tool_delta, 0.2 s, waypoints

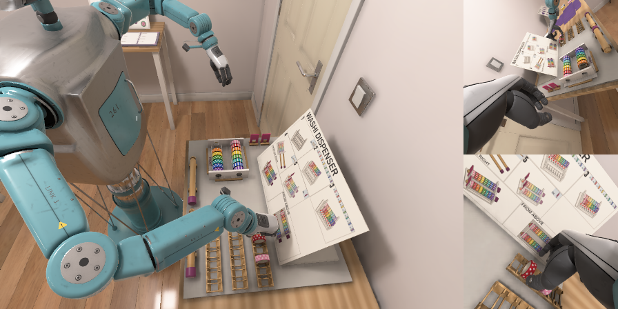R 112 685 248, 0 100 0, 100 0 9, 32, tips 14 14 124, 15 79 125, 7 43 74. L -19 545 837, 17 99 2, -64 10 76, 16, tips 16 -31 124, 24 -62 125, 6 -62 125. Base. Camera 760, 3 78 63, 100 -4 0

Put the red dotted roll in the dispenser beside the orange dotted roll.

R498500511500500501500t500500500i500500500m500500500 L500500500500500500501t500500500i500500500m500500500 B500500500
